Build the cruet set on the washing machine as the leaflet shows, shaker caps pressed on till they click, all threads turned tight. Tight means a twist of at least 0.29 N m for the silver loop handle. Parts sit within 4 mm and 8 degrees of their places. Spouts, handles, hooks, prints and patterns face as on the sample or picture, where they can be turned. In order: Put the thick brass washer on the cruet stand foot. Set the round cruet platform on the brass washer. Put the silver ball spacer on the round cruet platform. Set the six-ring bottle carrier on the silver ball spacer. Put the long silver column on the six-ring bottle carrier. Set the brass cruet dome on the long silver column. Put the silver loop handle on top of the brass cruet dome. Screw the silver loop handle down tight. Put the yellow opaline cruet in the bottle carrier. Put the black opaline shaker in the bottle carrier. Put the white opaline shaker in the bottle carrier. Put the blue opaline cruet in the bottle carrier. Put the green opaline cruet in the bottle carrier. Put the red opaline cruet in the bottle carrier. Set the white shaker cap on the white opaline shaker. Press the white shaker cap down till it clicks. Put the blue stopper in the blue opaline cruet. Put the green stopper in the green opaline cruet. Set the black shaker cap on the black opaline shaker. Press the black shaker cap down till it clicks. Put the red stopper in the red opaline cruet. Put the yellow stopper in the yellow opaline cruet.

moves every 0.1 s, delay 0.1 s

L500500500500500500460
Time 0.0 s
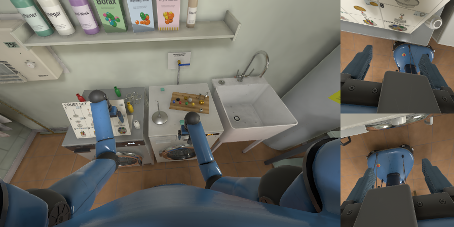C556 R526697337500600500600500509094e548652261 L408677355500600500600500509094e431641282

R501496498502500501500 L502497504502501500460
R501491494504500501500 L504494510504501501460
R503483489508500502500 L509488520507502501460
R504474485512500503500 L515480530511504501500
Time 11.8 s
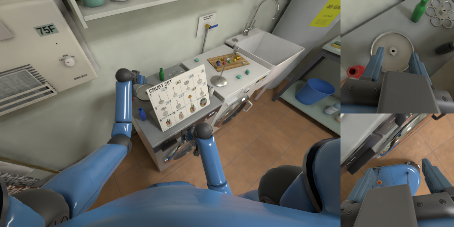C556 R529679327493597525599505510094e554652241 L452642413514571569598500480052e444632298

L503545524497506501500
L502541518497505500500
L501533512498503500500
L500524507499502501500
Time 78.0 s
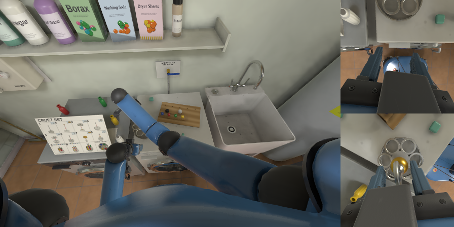C556 R452666363522595522569501428050e498619297 L450674313504590543600500491057e442649213

hold
R498493501500500501506
R497484502499500502500
R495471504498500505500
R492463507497500507500
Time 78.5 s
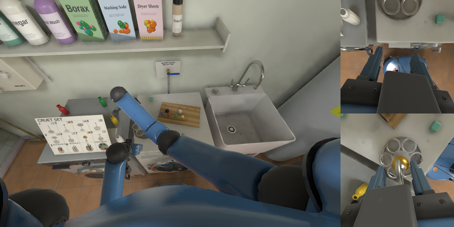C556 R451663363520596521569501428055e498618298 L450674313504590543600500491057e442649213

R490464509497499508500
R489472510497499510500
R487490510496499512500
R487508511496499512500
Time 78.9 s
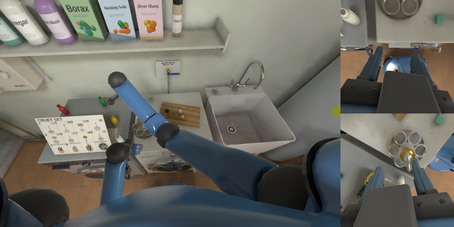C556 R447648367508598517570507429056e497613303 L450674313504590543600500491057e442649213

R489523510497499510500
R492528508498499508500
R495524504499500505500
R497515501500500503500
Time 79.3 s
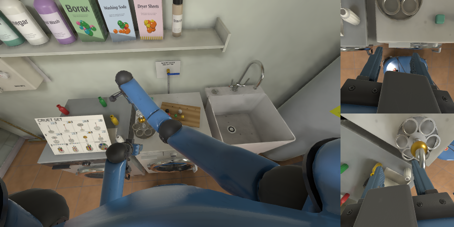C556 R442656371492599512569514429056e500612306 L450674313504590543600500491057e442649213

R499507500500500502500
hold
hold
hold
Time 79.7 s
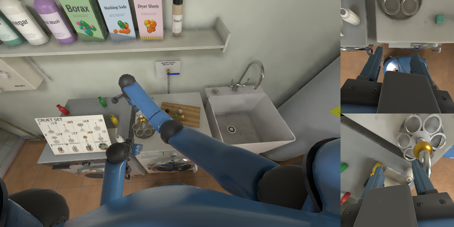C556 R441660371489599511568516429056e501613306 L450674313504590543600500491057e442649213

R508500504501490499500
R515500507502480497500
R517500499503477497500
R514500487503477497500
